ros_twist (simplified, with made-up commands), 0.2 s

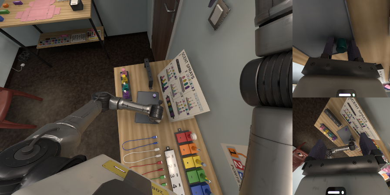R 640 44 591, 22 10 -97, 0 -99 -10, 94. L 345 19 27, 0 1 -100, -19 -98 -1, 41. Base. Head 24 69. Camera 211 23 750, 33 15 -93, 40 -91 0

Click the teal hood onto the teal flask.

right_twist: {linear: {x: 0.000, y: 0.000, z: 0.000}, angular: {x: 0.00, y: 0.00, z: 0.00}}
right_gripper: {position: 0.094}
left_twist: {linear: {x: -0.002, y: 0.001, z: 0.000}, angular: {x: -0.02, y: -0.01, z: 0.00}}
left_gripper: {position: 0.001}
cmd_vel: {linear: {x: 0.000, y: 0.000}, angular: {z: 0.00}}
head: {pan: 0.00, tilt: 0.00}
